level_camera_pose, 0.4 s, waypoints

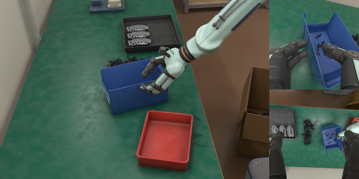R 114 473 1243, 0 100 0, 3 0 -100, 152, tips 0 -92 177, 15 90 178, -15 90 178. L 7 753 1005, -74 66 12, -6 -24 97, 37, tips 0 31 177, 15 -28 178, -15 -28 178. Camera 884, -3 62 79, 100 5 0
R528618561500600500503500400152t500500500i500500500m500500500 L502688501426566512494476597037t500500500i500500500m500500500

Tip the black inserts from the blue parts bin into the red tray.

L500695501426566512494476597026t500496499i500505499m500505499
